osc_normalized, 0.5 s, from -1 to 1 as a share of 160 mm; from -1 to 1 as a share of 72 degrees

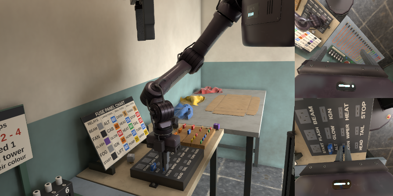R 425 -85 60, 0 0 -100, -80 61 0, 4. L 499 116 515, 0 0 -100, 0 100 0, 110. Base. Camera 578 645 498, -14 -96 -24, -99 16 -5

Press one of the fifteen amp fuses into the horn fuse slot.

[-0.017, -0.006, -0.105, 0.000, 0.000, 0.000, 1.00, -0.004, 0.000, 0.002, 0.000, 0.000, 0.000, -1.00, 0.000, 0.000, 0.000]
